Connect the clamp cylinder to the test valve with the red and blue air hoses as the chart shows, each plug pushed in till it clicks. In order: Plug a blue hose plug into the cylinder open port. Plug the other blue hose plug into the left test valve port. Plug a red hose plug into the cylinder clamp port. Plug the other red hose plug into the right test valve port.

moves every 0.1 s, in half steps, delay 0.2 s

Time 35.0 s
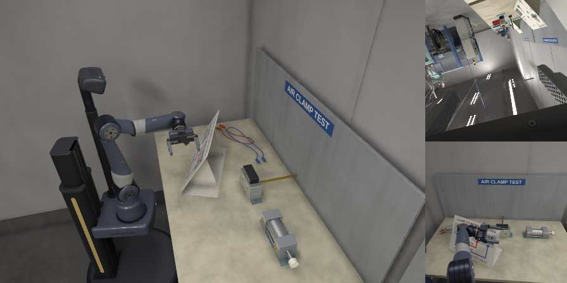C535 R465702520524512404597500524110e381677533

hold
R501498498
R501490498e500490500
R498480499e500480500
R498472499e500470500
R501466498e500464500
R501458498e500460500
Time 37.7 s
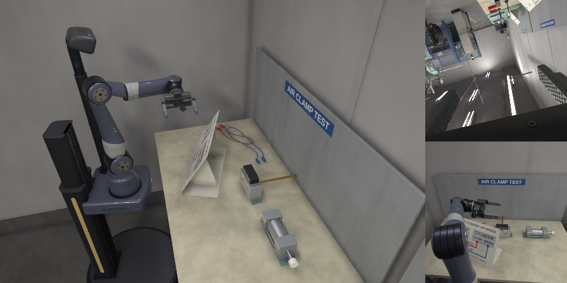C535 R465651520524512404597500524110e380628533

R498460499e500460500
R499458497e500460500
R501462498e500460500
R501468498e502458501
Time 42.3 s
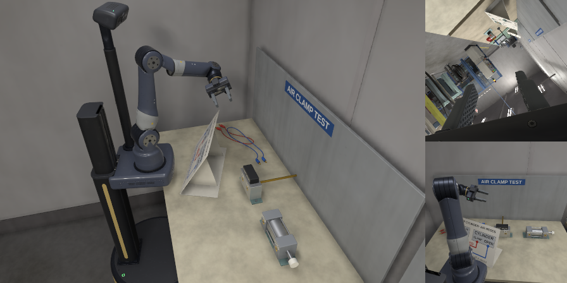C535 R510666558523532408587452505045e432615570

R532564532535524451500
R530562532535526453500
R530562530535528455500
R530562530535530455500
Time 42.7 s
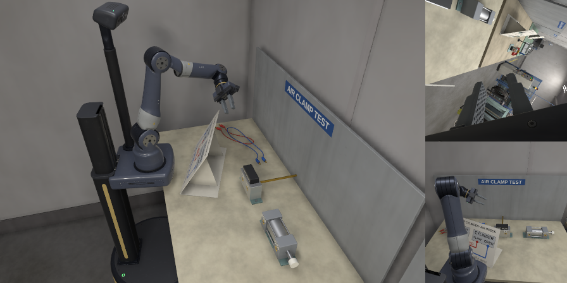C535 R518682567522549416558424471031e439618574

R530562532535534457500
R532562534535536459500
R530562532535536461500
R530562532535538461500
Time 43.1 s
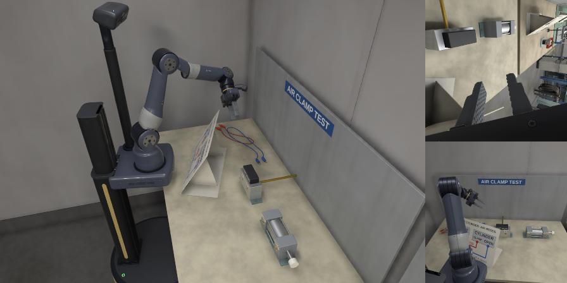C535 R524694573520562424527422443031e447622578

R530562532533542462500
R530562532532542466500
R530560534534544468500
R528560534534546470500
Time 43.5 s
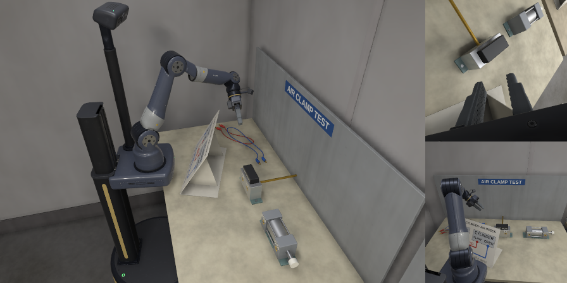C535 R532710582518576438480441422031e455626581

R528560534532548472500
R530560534532548474500
R530560534532550476500
R530562534531550480500
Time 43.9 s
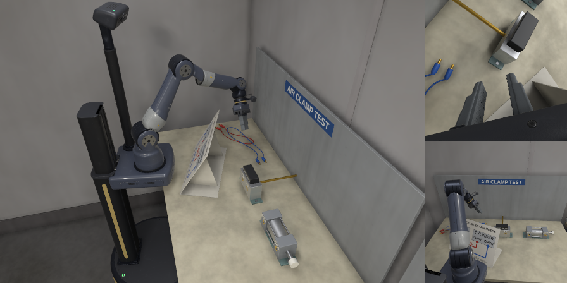C535 R538722589515586450445465424031e463632583

R535572536529552482500
R539584535527550484500
R536592528521538488500
R531594518515526491500
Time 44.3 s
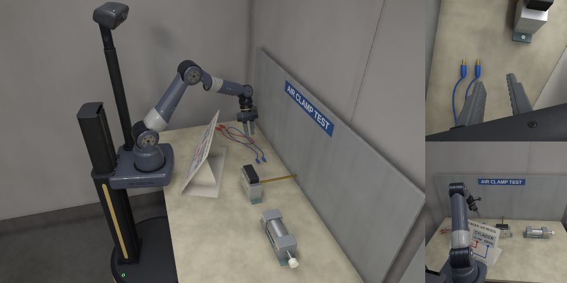C535 R547740598511594467413493451031e473642586

R525582506510514495500
R514558495504504498500
R503530492
R498508496
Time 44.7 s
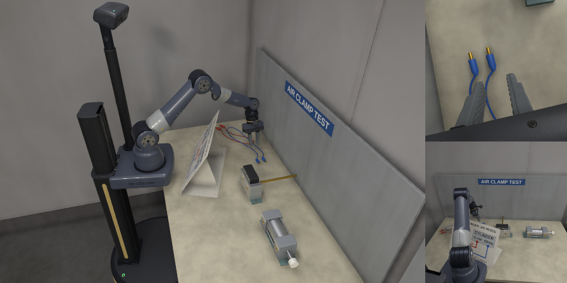C535 R552758600511596473407500462031e482653588

hold
hold
hold
hold
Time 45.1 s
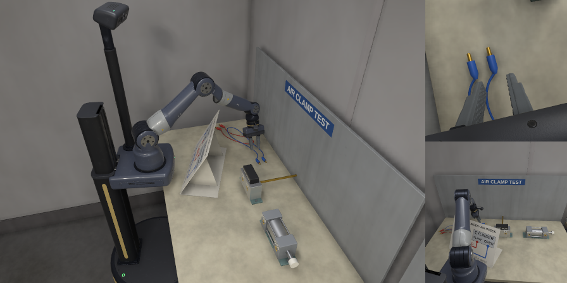C535 R552759600511596473408500462031e482653588

hold
R498496496
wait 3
R501516492
R507538485
R513556479500502500500
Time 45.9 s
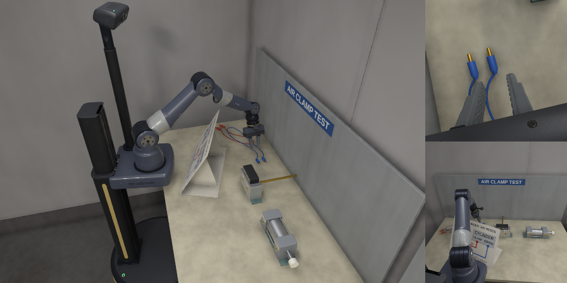C535 R552759600511596473408500462031e483654588

R515560479
R509554481
R505540486
R501526490
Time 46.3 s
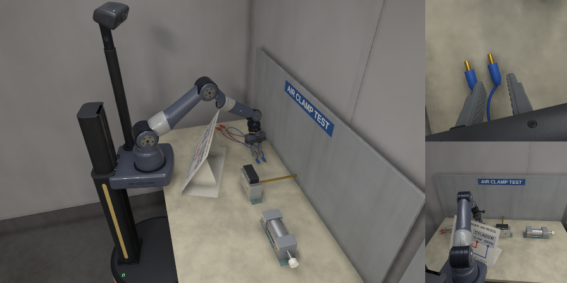C535 R555772596511596473407500463031e488662587

R502514494
R500506496
hold
hold
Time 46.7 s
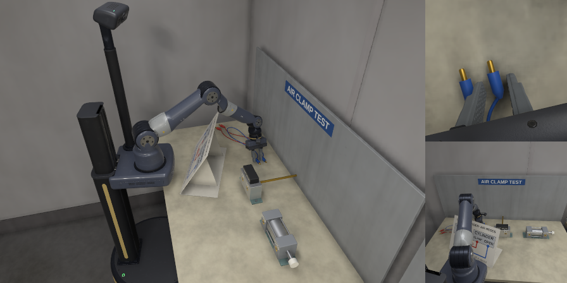C535 R556777594511596473407500462031e490665587

R498498498500500500469
hold
hold
hold
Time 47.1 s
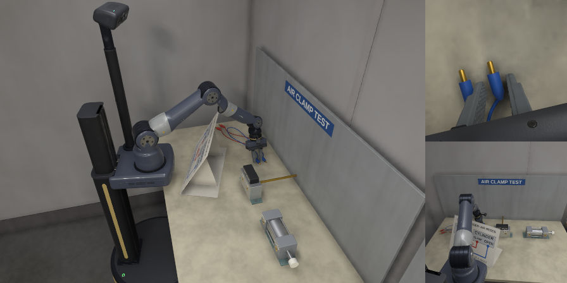C535 R556777594511596473407500462020e490665587

hold
hold
hold
hold
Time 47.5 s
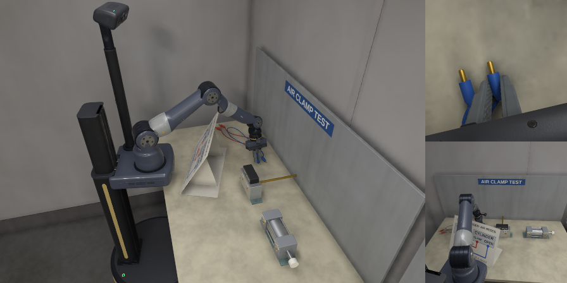C535 R556777594511596473407500462014e490665587

R498482498
R494464496
R481444487
R466430476502500502500
R443430460502496504500
R424440445503494508500
